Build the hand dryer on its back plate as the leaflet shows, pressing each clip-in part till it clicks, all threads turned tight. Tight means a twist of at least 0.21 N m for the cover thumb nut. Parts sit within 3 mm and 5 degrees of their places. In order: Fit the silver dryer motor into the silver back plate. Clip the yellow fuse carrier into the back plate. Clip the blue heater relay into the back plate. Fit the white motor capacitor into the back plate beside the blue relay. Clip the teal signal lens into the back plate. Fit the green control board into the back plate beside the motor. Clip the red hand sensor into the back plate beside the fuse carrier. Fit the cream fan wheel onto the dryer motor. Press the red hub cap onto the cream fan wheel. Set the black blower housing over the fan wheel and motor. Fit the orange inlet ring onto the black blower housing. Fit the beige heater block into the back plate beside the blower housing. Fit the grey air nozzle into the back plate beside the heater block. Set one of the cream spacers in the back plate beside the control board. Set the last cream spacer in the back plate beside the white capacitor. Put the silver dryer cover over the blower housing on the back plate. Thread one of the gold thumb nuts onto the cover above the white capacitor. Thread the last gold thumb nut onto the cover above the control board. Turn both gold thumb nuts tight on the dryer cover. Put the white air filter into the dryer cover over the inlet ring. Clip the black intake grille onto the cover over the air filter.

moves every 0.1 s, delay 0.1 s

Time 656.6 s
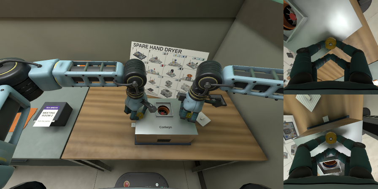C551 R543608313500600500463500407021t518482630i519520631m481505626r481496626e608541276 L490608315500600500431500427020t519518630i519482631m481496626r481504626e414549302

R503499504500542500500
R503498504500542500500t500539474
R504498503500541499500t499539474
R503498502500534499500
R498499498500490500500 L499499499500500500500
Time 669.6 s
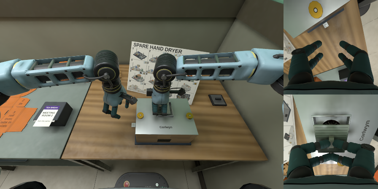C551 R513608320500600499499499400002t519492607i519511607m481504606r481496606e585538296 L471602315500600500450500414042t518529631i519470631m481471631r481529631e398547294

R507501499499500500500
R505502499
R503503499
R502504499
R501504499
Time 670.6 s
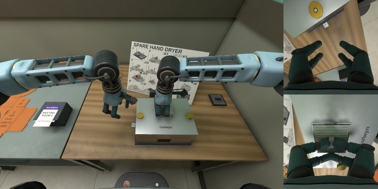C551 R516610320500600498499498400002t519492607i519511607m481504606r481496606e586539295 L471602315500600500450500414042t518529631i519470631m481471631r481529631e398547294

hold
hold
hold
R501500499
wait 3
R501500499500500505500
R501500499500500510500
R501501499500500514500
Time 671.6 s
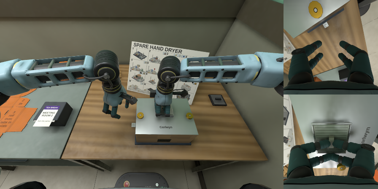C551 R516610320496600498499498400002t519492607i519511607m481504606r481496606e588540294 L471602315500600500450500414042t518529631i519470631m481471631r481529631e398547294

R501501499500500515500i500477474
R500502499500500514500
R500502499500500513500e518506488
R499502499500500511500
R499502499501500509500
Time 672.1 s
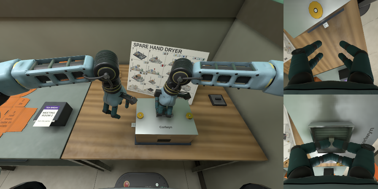C551 R515610320478597498500498400002t519492606i519511607m481504606r481496606e596543290 L471602316500600500450500414042t518529631i519470631m481471631r481529631e397547294

R499502499500501506500
R500502499500501504500
hold
hold
R500501499
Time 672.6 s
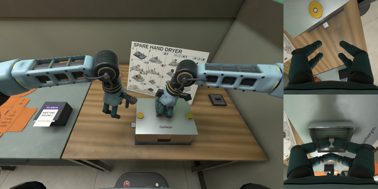C551 R515611320473596499499498400002t519492606i519511606m481504606r481496606e598544288 L471602316500600500450500414042t518529631i519470631m481471631r481529631e398547294

hold
R500500499500500500500
hold
R500500499
hold
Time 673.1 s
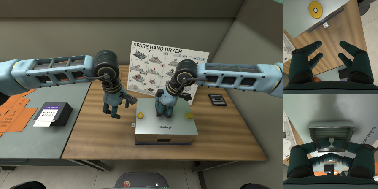C551 R515610320473596499499498400002t519492606i519511607m481504606r481496606e598543288 L471602316500600500450500414042t518529631i519470631m481471631r481529631e398547294

R500500499500500500500
hold
R500500499m500480474r500520475
Rt500516486m500480475
Rt500512490i500481482m500485483r500515483
R500501499500500501500t500504498i500494496m500497496r500503496
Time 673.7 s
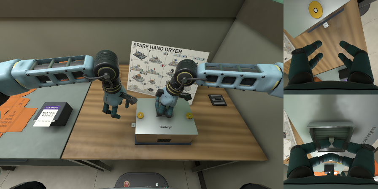C551 R515610320473596499499498400002t519492607i519511607m481504606r481496606e598543288 L471602316500600500450500414042t518529631i519470631m481471631r481529631e398547294

R500502499t500499500i500501500m500505500r500495500
R500502499500499502500t500497500i500503500m500507500r500493500
Rt500495500i500505500m500510501r500490501
Rt500492501i500507501m500511502r500489502
R500500499500500500500t500492501i500508501m500508502r500492502
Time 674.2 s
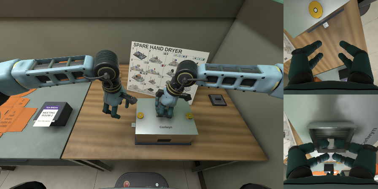C551 R515611320472596498500498400013t519487607i519516607m481514607r481486607e598544288 L471602316500600500450500414042t518529631i519470631m481471631r481529631e397547294

Rt500492502i500508502
Rt500494502m500502501r500498501
Rt500501500i500497499m500498499r500502499
Rt500509496i500485492m500488492r500513492
R500500499t500516488i500475480m500479481r500521481
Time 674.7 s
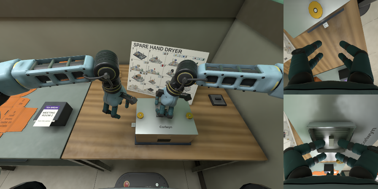C551 R515611320472596498500498400017t518484607i519518607m481515606r481485607e598544288 L471602316500600500450500414042t518529631i519470631m481471631r481529631e398547294

Rt500518485i500475476m500477476r500523476
Rt500494504i500508508m500509508r500490508
R501497500t500491505i500511509m500512509r500488509
R505489501501500500500t500490505i500512510
R512482504502500499500t500495502i500510507
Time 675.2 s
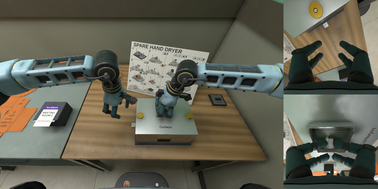C551 R515610320472596498500498400018t518483609i519517609m481514608r481486608e598544288 L471602316500600500450500414042t518529631i519470631m481471631r481529631e398547294

R525480509502500498500t500499500i500502501
R540484515501500497500t500501500i500498499
R554490520500501495500t500502499i500497497
R564494525500501494500
R570497527500501493500
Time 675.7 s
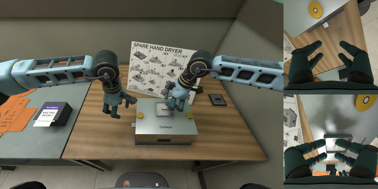C551 R531604327476597500499500400019t518483609i519518609m481517609r481483609e605543281 L471602316500600500450500414042t518529631i519470631m481471631r481529631e397547294

R572497528500501493500i500499500
R573498527500501493500e512500484
R572497527500501493500e510499486
R572497528500500493500e506498491
R572498528500500493500
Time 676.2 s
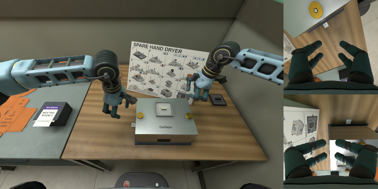C551 R560603338484599500498499400018t518483609i519517609m481517609r481483609e610543274 L471602316500600500450500414042t518529631i519470631m481471631r481529631e397547294

R571500528500501493500
R569504526501501493500
R563516524501501493500
R558530522501501494500
R553543521500500494500
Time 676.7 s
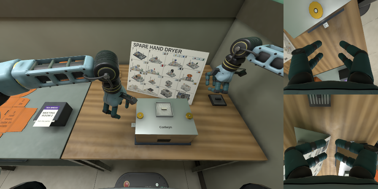C551 R586607349492600500497499400017t518483609i519517609m481517609r481483609e610545274 L471602315500600500450500414042t518529631i519470631m481471631r481529631e397547294

R550551520500500494500
R546553518501500494500
R542550516501501495500
R534540512501501496500
R525530509501500496500
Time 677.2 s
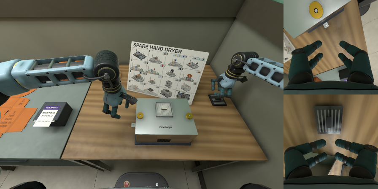C551 R605627356497600499496499400017t518483609i519517609m481517609r481483609e605553281 L471602315500600500450500414042t518529631i519470631m481471631r481529631e397547294

R515518505
hold
hold
hold
hold
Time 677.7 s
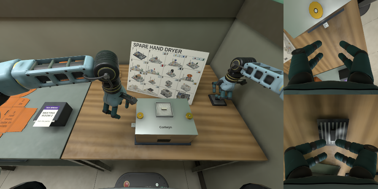C551 R609631357500600500497500400017t518483609i519517609m481517609r481483609e603555284 L471602315500600500450500414042t518529631i519470631m481471631r481529631e397547294

hold
hold
R498499499
R498498499
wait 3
R499499499t500493500i500507500m500507500r500492500
Rt500491501i500509501m500509501r500491501
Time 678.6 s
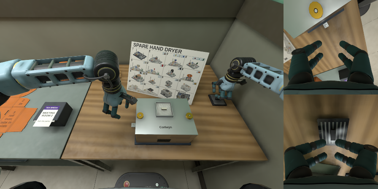C551 R609631357500600500497500400020t518482609i519518609m481518609r481482609e603555284 L471602315500600500450500414042t518529631i519470631m481471631r481529631e397547294

hold
Rr500496501
hold
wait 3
R499510496500501500500
R499521493
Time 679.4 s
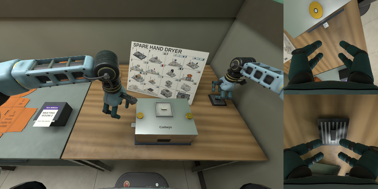C551 R609631357500600500497500400035t518475610i519526610m481525610r481475610e603555284 L471602315500600500450500414042t518529631i519470631m481471631r481529631e397547294

R499529493501501500500
R499529495
R499520497
hold
R498503499
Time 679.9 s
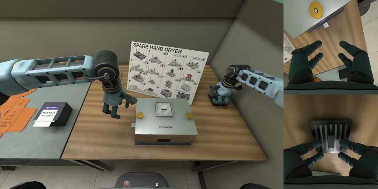C551 R609641356499600500496500400034t518475610i519525610m481525610r481475610e602559284 L471602315500600500450500414042t518529631i519470631m481471631r481529631e397547294

hold
hold
R499502499
Rt500504500i500495500m500496500r500504500
hold
Rt500504500m500495500
